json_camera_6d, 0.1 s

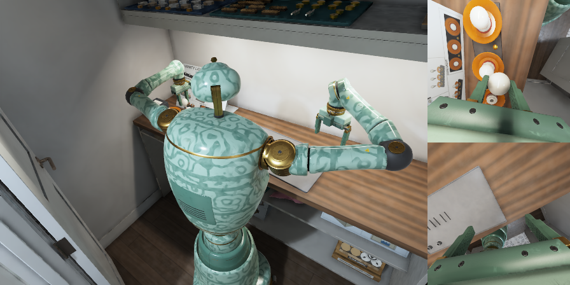R 474 -23 1042, 10 78 61, 56 47 -69, 110. L -178 -243 1520, 12 78 61, -69 51 -52, 43. Base. Camera 1772, -10 -77 -63
{"right": {"position": [0.474, -0.023, 1.042], "rotation": [0.825, -0.408, 0.390, 0.556, 0.470, -0.685], "gripper": 0.110}, "left": {"position": [-0.178, -0.243, 1.520], "rotation": [0.715, 0.362, -0.598, -0.689, 0.510, -0.515], "gripper": 0.043}, "base": [0.000, 0.000, 0.000]}

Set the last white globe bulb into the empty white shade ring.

{"right": {"position": [0.474, -0.023, 1.042], "rotation": [0.825, -0.408, 0.391, 0.556, 0.470, -0.685], "gripper": 0.110}, "left": {"position": [-0.221, -0.262, 1.555], "rotation": [0.813, 0.285, -0.508, -0.571, 0.564, -0.597], "gripper": 0.037}, "base": [0.000, 0.000, 0.000]}
